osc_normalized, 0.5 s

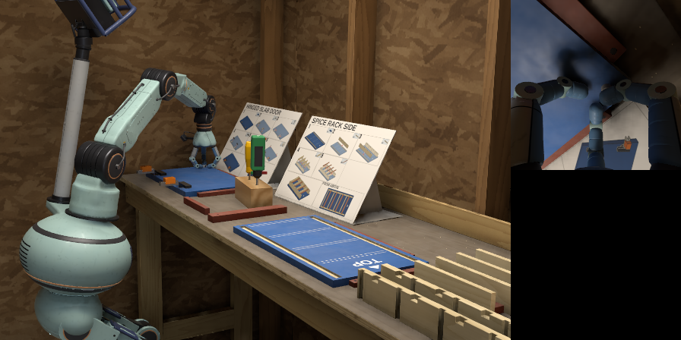R 479 381 19, 2 3 -100, 98 18 3, 18, tips 0 -19 132, 12 7 124, -16 10 133. Base. Camera -621 -2127 548, 46 87 -19, 88 -47 0

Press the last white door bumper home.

[0.002, 0.012, 0.197, 0.000, 0.000, 0.000, 0.51, 0.000, -0.009, -0.001, 0.054, 0.036, 0.029, -0.013, 0.004, -0.002, 0.000, -0.002, -0.001]
